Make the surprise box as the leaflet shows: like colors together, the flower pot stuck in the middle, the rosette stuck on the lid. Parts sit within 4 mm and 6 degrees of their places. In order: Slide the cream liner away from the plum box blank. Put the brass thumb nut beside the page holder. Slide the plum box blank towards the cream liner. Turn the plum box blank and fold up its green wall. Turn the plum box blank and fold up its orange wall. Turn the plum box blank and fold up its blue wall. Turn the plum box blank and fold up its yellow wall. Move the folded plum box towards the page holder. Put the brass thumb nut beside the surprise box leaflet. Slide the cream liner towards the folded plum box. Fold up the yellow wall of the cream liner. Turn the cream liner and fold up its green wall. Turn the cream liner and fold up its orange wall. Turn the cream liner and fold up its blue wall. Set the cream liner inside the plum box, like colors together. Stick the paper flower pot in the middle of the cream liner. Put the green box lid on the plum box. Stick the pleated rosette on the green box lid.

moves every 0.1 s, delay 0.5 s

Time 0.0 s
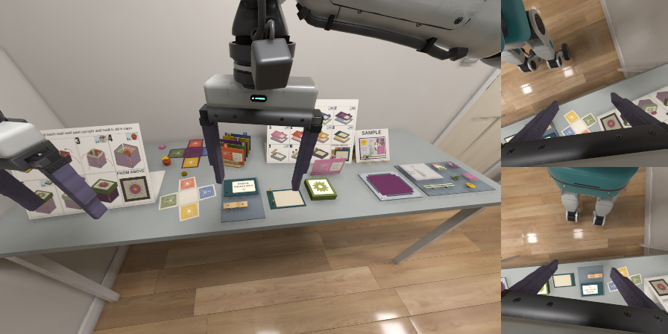C541 R501557306500600500401500513128e571505286 L409570300500600500401500513128e365509239

hold
B502500497
B507500488
B514500476
B521499465
L501500502 B527499455
B533498445
R501500501 L501500501 B537498437
R502500501 B540498431
B543497427
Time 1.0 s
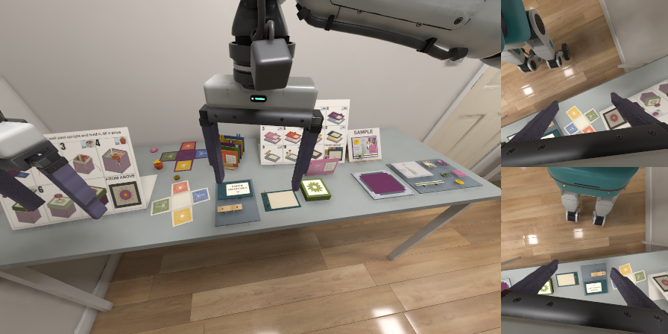C541 R501557306500600500401500513128e572505286 L409570300500600500401500513128e365509239

B545497425
L501500501 B545497424
B544497425
B543497427
B540497432
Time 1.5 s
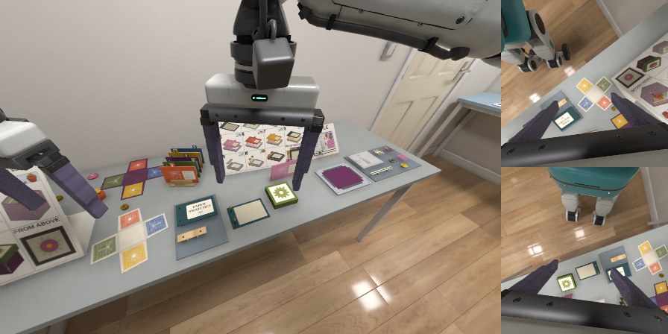C541 R501557307500600500401500513128e572505286 L409569300500600500401500513128e366509240

B536497439
R500500499 B531498447
B526499456
R499500499 L499500499 B520500467
B513500478
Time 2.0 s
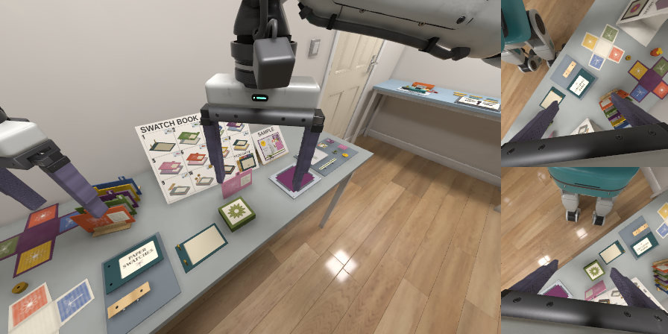C541 R501557306500600500401500513128e572505286 L409570300500600500401500513128e365509240

L499500498 B506500489
R499499499 B501500499
B499500506
B499500512
B500500517
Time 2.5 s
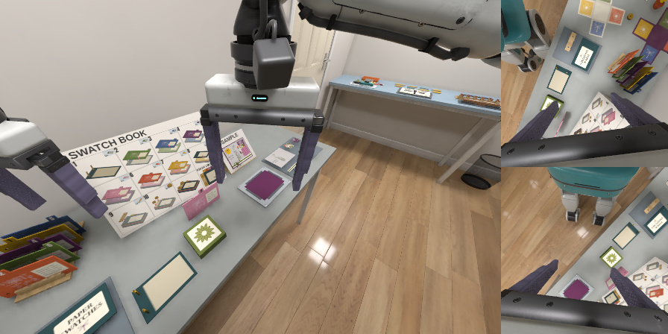C541 R501557306500600500401500513128e572505286 L409570300500600500401500513128e365509239

L500500500 B501500521
B501500526
B500500531
R499500500 L499500499 B500500536
B500500541
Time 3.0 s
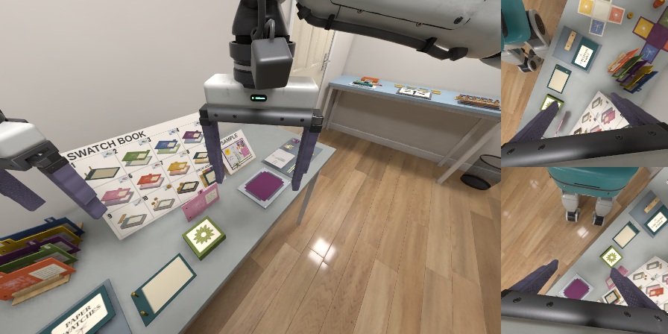C541 R501557306500600500401500513128e571505286 L409570300500600500401500513128e365509239

B500500546
B500500550
B500500554
B500500557
B500500561
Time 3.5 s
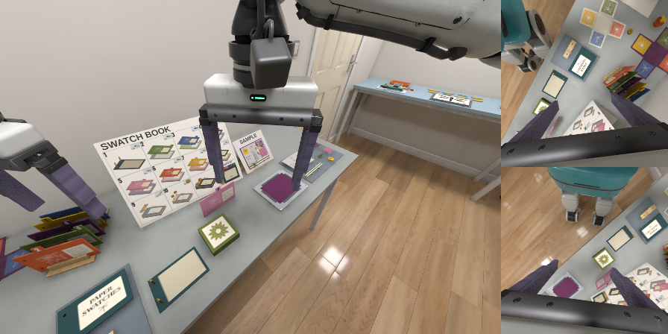C541 R500557307500600500401500513128e571505286 L409570300500600500401500513128e365510239

B500500565
B500500569
R499500499 B500500571
B500500574
L499500499 B500500576
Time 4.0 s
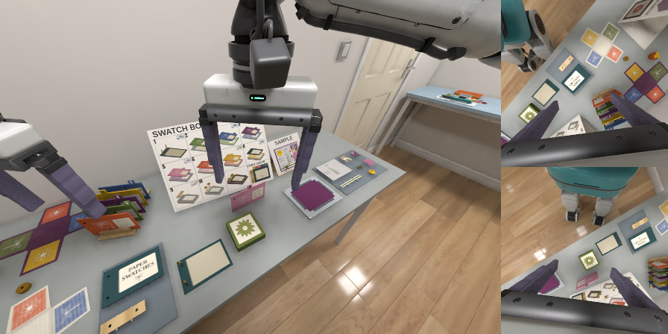C541 R500557307500600500401500513128e571505286 L409570300500600500401500513128e365510239

R500500500 B500500579
B500500580
B500500582
B500500583
B500500584
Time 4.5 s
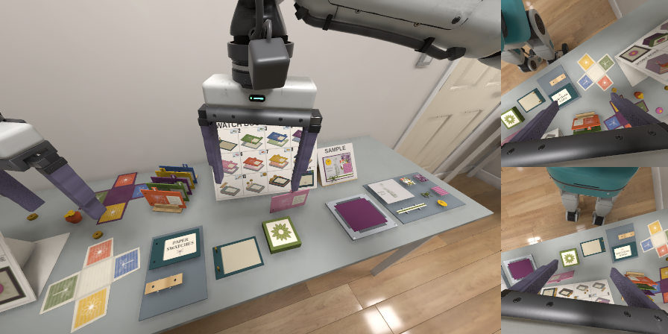C541 R500557306500600500401500513128e571505286 L408570300500600500401500513128e365510239

B500500584
B500500585
B500500585
B500500584
B500500583
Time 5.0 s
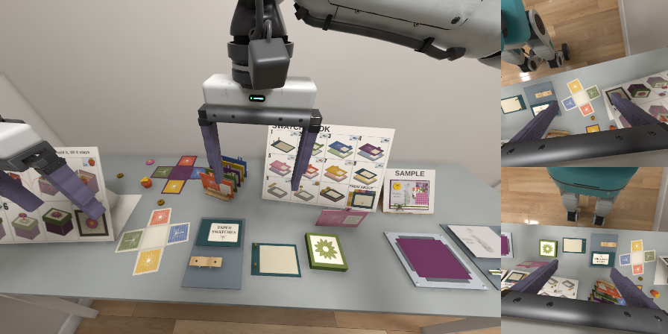C541 R500557306500600500401500513128e571505286 L408570300500600500401500513128e365510239

B500500583
B500500582
B500500580
B500500577
B500500575
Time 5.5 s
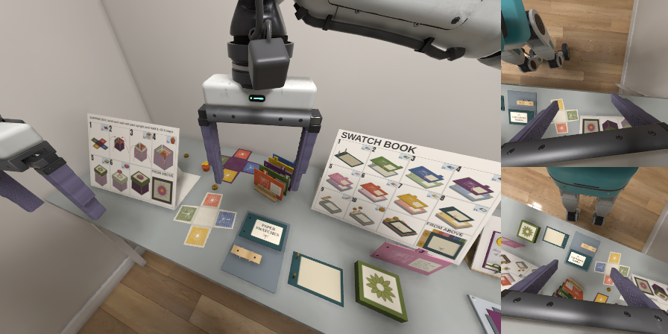C541 R500557306500600500401500513128e571505286 L408570300500600500401500513128e365510239

B500500573
B500500570
B500500567
B500500563
B500500560
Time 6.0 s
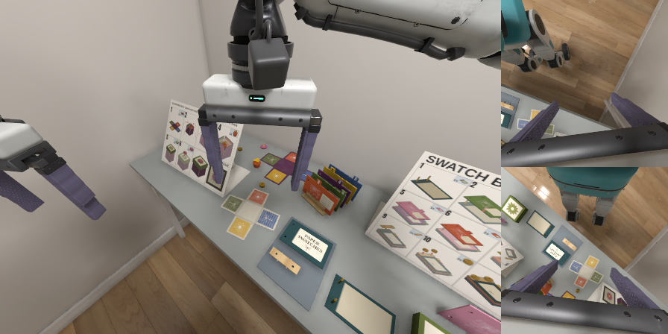C541 R500557306500600500401500513128e571505286 L408570300500600500401500513128e365510239

L501500500 B500500556
B500500552
B500500548
R501500500 B500500543
L500500501 B500500539
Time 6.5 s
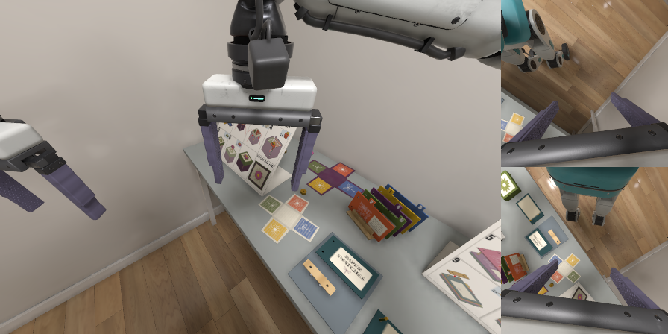C541 R500557306500600500401500513128e571505286 L408570300500600500401500513128e365510239

B500500534
B500500529
B500500524
B500500519
B500500514
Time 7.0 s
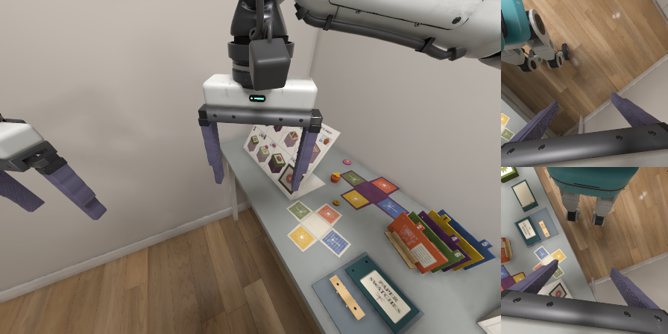C541 R500557306500600500401500513128e571505286 L409570300500600500401500513128e365510239

R501500500 L501500500 B500500509
hold
hold
hold
hold
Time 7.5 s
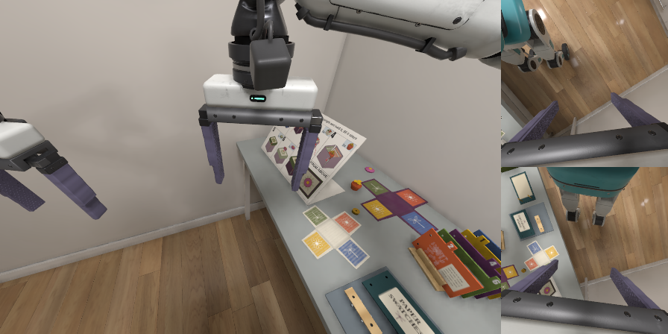C541 R500557306500600500401500513128e571505286 L409570300500600500401500513128e365510239

R506505501500502501460
R513510503499505501460
R523518505498508502460
R530525507498511503465
R536530508498514503500
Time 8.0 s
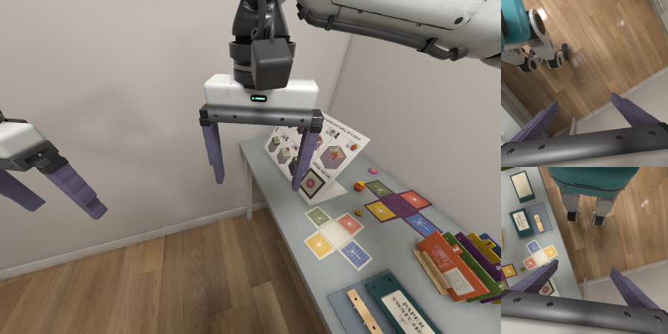C541 R501557306500600500401500513128e571505286 L409570300500600500401500513128e365509239

R539531509497514503500
R539531509497514503500
R538531509497515503500
R539531509496515503500e531517484
R539532509496514503500
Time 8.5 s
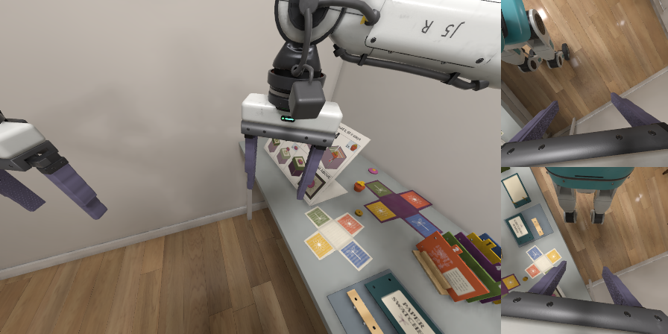C541 R514568309495600498405496531085e586512284 L409570300500600500401500513128e365509239

R539531509496514502500
R539531509496514502500
R538531510496514502500
R539532509496514502500
R539531509496514502500
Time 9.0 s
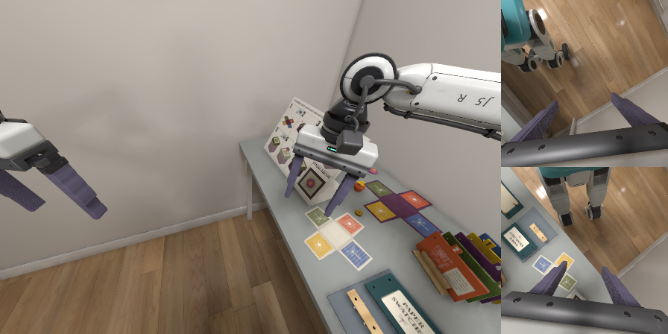C541 R536586314487599493417493556085e606524276 L409570300500600500401500513128e365509239

R538531509495514502500
R535532509495514501500
R531532507495513501500
R522531505497509501500
R513530503
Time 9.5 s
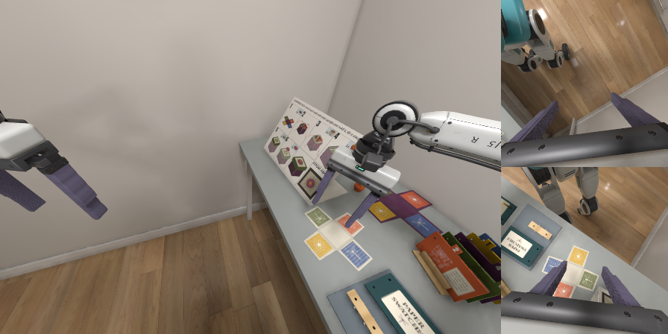C541 R557603319480597489436496576085e616534267 L409570300500600500401500513128e365509239

R506523502e499505501
R501515501
R500506501
hold
R500500500
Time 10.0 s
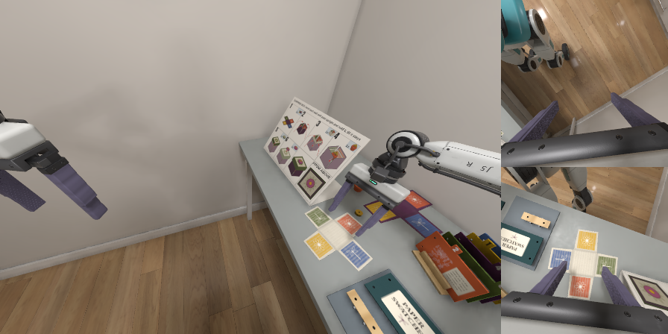C541 R571621322475596486451500587085e618543264 L409570300500600500401500513128e365509239

hold
R499501500
R500506500
R500513500
R500517500501500500500
R500516500
